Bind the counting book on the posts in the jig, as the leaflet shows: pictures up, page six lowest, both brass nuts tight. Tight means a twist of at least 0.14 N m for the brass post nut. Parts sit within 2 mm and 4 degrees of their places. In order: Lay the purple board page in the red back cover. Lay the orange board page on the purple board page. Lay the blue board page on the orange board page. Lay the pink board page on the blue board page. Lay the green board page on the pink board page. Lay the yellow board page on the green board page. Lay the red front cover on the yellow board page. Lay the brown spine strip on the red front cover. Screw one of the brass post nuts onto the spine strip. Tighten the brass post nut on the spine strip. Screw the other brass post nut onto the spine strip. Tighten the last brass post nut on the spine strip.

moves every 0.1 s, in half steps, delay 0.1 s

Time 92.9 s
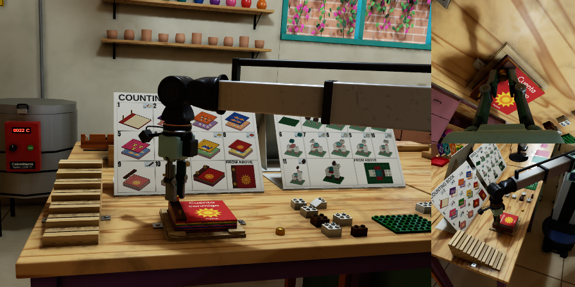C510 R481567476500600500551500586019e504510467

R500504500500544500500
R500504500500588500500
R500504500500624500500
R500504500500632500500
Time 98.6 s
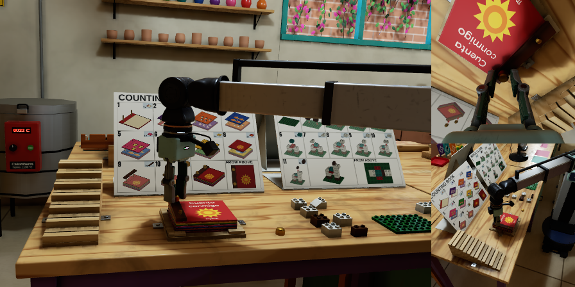C510 R481568477499600500453500412027e505511467

R500500500501366498500
R500498500501366498500
R500498500500366500500
R500500500500366500500
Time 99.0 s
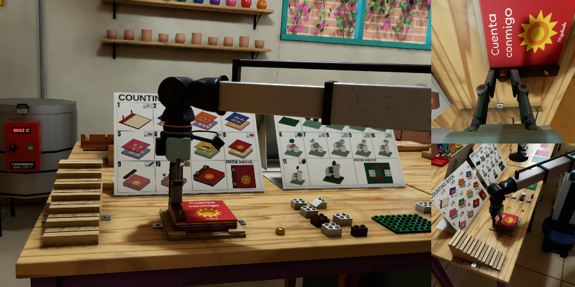C510 R481568477500600500530500405027e504511467

R500500500500366500500
R500500500500366500500
R500500500500366500500
R500500500500366500500
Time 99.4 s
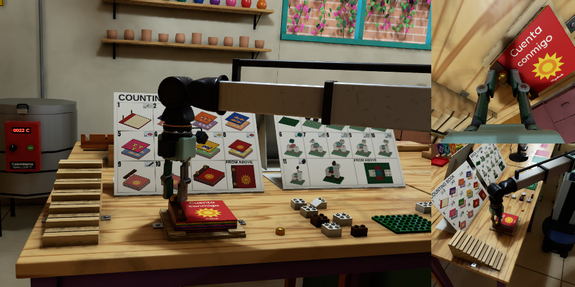C510 R481568476500600500589500455027e504511467

R500500500500366500500
R500500500500366500500
R500500500500366500500
R500500500500366500500
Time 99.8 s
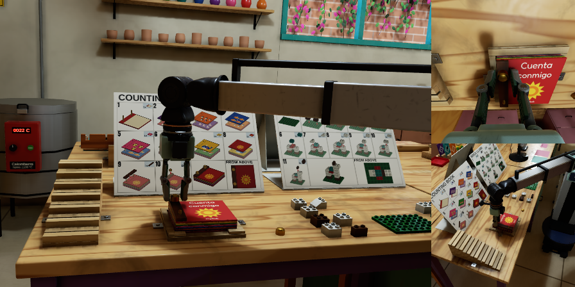C510 R481568477500600500594500533027e504511467

R500500500500374500500
R500500500500410500500
hold
hold
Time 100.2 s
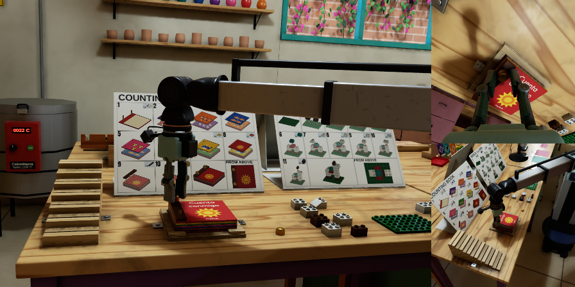C510 R481568477500600500554500584027e504511467

R500500500500498500481
hold
hold
hold
